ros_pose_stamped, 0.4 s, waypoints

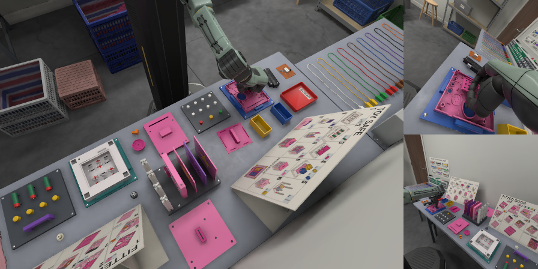R 384 -42 27, -5 3 -100, 46 89 0, 0, tips 22 47 129, 25 64 131, 8 54 76, -13 51 68. Base. Camera 573 -624 770, -26 37 -89, 80 60 1
pose: {position: {x: 0.3835, y: -0.0415, z: 0.0271}, orientation: {x: -0.238, y: -0.971, z: -0.009, w: 0.029}}
gripper: {position: 0.0000}
thumb: {thumb_x: 0.0220, thumb_y: 0.0471, thumb_z: 0.1287}
index: {index_x: 0.0249, index_y: 0.0640, index_z: 0.1310}
middle: {middle_x: 0.0083, middle_y: 0.0540, middle_z: 0.0758}
ring: {ring_x: -0.0134, ring_y: 0.0513, ring_z: 0.0677}
base: {forward: 0.0000, left: 0.0000, turn_left: 0.000}

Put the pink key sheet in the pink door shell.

pose: {position: {x: 0.3835, y: -0.0415, z: 0.0231}, orientation: {x: -0.244, y: -0.969, z: -0.018, w: 0.038}}
thumb: {thumb_x: 0.0233, thumb_y: 0.0518, thumb_z: 0.1259}
index: {index_x: 0.0258, index_y: 0.0581, index_z: 0.1275}
middle: {middle_x: 0.0083, middle_y: 0.0531, middle_z: 0.0764}
ring: {ring_x: -0.0134, ring_y: 0.0514, ring_z: 0.0676}
